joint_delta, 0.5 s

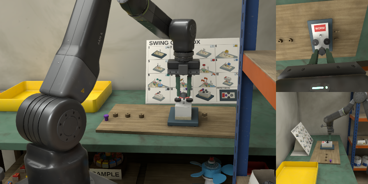R joints -5 41 76 0 63 -24, 608 -17 123, -1 0 -100, 49 -87 0, 25. Torso joints 440. Base. Camera -322 -582 467, 73 61 -30, 63 -77 -4

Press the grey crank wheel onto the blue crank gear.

R500504505500491502476 B500500500
